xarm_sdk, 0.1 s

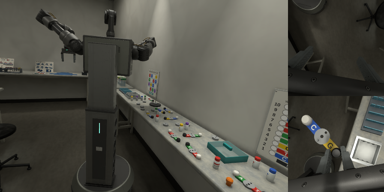R 565 -9 325, 23 34 -91, 83 -56 0, 24. L 372 512 401, 0 0 -100, 0 100 0, 110. Base. Camera -1120 -308 467, 97 1 -24, 3 -100 9
right.set_servo_cartesian([565.5, -8.8, 324.7, 180.0, -24.2, 55.9])
right.set_gripper_position(186)
left.set_servo_cartesian([372.4, 512.4, 401.5, -179.9, 0.0, 180.0])
left.set_gripper_position(850)
base.move(0.0, 0.0, 0.0)

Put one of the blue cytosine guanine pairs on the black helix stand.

right.set_servo_cartesian([565.7, -9.8, 325.2, 180.0, -24.3, 55.9])
right.set_gripper_position(110)
left.set_servo_cartesian([373.0, 511.8, 401.6, -180.0, 0.0, 180.0])
base.move(-0.1, 0.0, -5.9)
